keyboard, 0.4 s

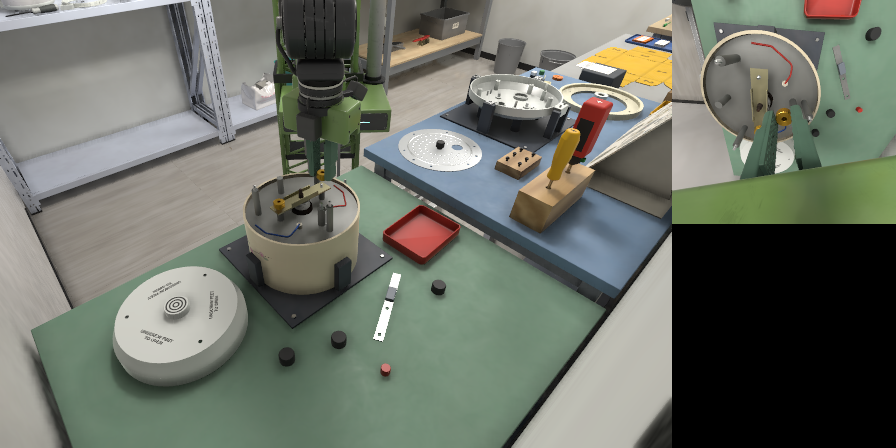R -21 384 563, 0 100 0, 87 0 -50, 18. Base. Camera 585, 0 66 75, 100 0 0

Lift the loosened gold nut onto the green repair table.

> d9 s96 e36 x9
